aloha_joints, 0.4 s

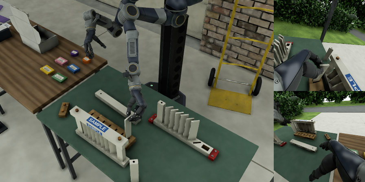R joints 20 32 -28 102 52 -87 22, 482 -22 183, -22 60 -76, 94 34 0, 96, tips 15 -12 123, 21 106 124, 4 106 125, -13 107 122, -28 104 102. L joints -6 103 129 75 -32 3 -16, 623 533 176, 75 20 -63, 30 -95 5, 2, tips 14 -37 124, 24 -53 126, 6 -55 125, -10 -41 59, -21 -40 53. Torso joints 550. Base. Camera 1039 1205 1109, -41 -60 -69, -82 58 -2
[-0.107, 1.798, 2.257, 1.306, -0.562, 0.058, -0.276, 0.02, 0.014, -0.037, 0.124, 0.024, -0.053, 0.126, 0.006, -0.055, 0.125, -0.010, -0.041, 0.059, -0.021, -0.040, 0.053, 0.340, 0.566, -0.489, 1.778, 0.909, -1.517, 0.390, 1.00, 0.015, -0.012, 0.123, 0.021, 0.106, 0.124, 0.004, 0.106, 0.125, -0.013, 0.107, 0.122, -0.028, 0.104, 0.102, 0.550, 0.000, 0.000, 0.000]

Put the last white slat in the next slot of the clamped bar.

[-0.122, 1.745, 2.049, 1.563, -0.518, -0.386, -0.317, 0.00, 0.017, -0.052, 0.119, 0.022, -0.045, 0.123, 0.006, -0.048, 0.122, -0.010, -0.041, 0.057, -0.021, -0.041, 0.052, 0.340, 0.565, -0.490, 1.777, 0.907, -1.515, 0.389, 1.00, 0.015, -0.012, 0.123, 0.021, 0.106, 0.124, 0.004, 0.106, 0.125, -0.013, 0.107, 0.122, -0.028, 0.104, 0.102, 0.551, 0.000, 0.000, 0.000]
